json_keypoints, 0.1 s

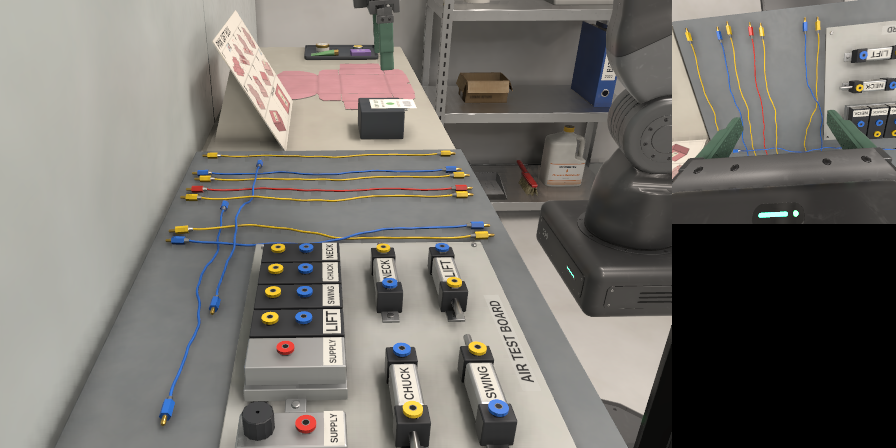R 467 -145 294, -8 -1 -100, 0 100 -1, 110. Base. Camera 571 898 524, -2 -88 -47, -100 2 0
{"arm": {"points": [476.4, -143.7, 413.7, 467.0, -210.0, 294.8, 466.9, -80.0, 293.3]}, "base": [0.0, 0.0, 0.000]}

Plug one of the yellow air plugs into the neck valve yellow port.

{"arm": {"points": [461.2, -157.5, 382.0, 429.3, -204.3, 267.1, 429.0, -114.3, 265.8]}, "base": [-0.2, -0.1, 0.000]}
